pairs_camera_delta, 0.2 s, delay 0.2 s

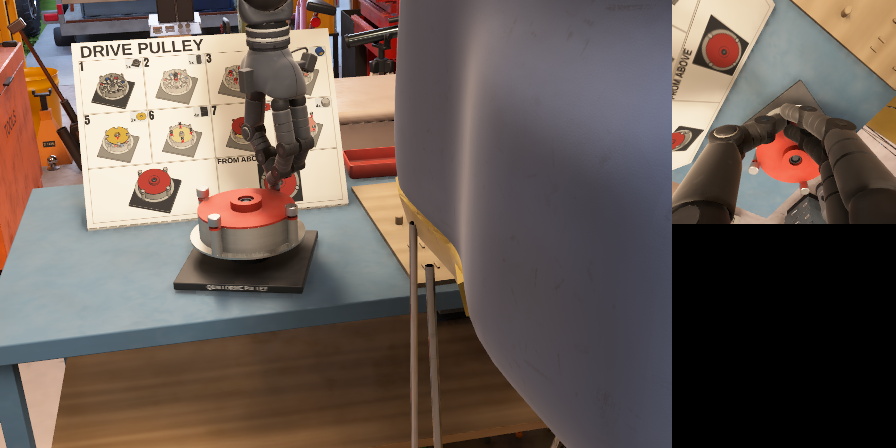R -87 -82 1173, 3 91 42, 68 29 -67, 0, tips 0 -8 175, 15 4 176, -15 10 178. Camera 534, -2 -91 -42

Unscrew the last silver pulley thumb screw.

position x=-4 y=+1 z=+1 rotation rx=-1.2 ry=-44.0 rz=-20.1 thumb thumb_x=+0 thumb_y=+10 thumb_z=-4 index index_x=+0 index_y=-5 index_z=-2 middle middle_x=+0 middle_y=-9 middle_z=-4
